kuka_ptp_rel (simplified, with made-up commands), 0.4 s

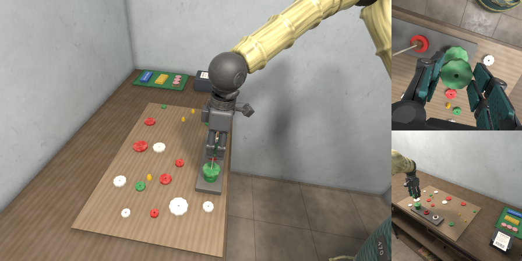R joints 140 29 49 113 -52 -67 44, 639 -70 175, 0 0 -100, -28 96 0, 47. Torso joints 543. Camera 519 374 607, 30 -71 -64, -90 -43 5

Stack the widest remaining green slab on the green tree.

PTP_REL {A1 -2.87, A2 -0.79, A3 -1.90, A4 1.67, A5 -3.41, A6 4.27, A7 1.97}
GRIP(37.1)
